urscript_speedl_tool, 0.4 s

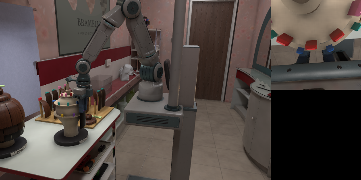R -262 377 963, -6 100 1, 26 0 97, 25. Base. Camera 1355, 0 27 96, 100 -2 0

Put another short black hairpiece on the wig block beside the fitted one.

speedl(in_tool([-0.043, 0.103, -0.058, 0.00, 0.00, 0.00]), a=5)
rq_move(187)
set_base([0.000, 0.000, 0.000])
